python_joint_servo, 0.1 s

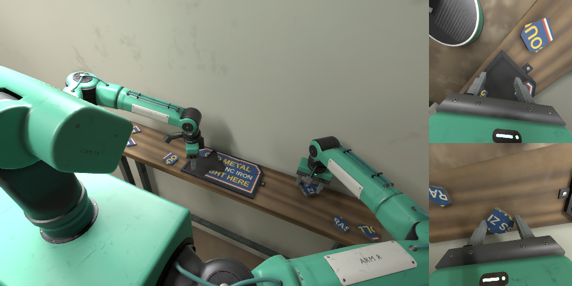R joints 89 56 -100 94 85 -75 40, 627 -363 52, 7 0 -100, 1 100 0, 64. L joints 93 29 -106 102 89 -75 15, 556 87 53, 0 0 -100, 85 52 0, 64. Torso joints 636. Base. Camera -25 -283 780, 67 32 -68, 43 -90 0
right.servo_j([1.548, 0.975, -1.751, 1.638, 1.492, -1.315, 0.690])
right.gripper.move(0.064)
left.servo_j([1.627, 0.498, -1.856, 1.789, 1.555, -1.305, 0.266])
left.gripper.move(0.064)
torso.move(0.636)
base.move(0.000, 0.000, 0.000)

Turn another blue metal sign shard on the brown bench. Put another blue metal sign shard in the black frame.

right.servo_j([1.550, 0.890, -1.750, 1.691, 1.483, -1.321, 0.668])
right.gripper.move(0.058)
left.servo_j([1.642, 0.616, -1.874, 1.827, 1.553, -1.303, 0.525])
torso.move(0.634)
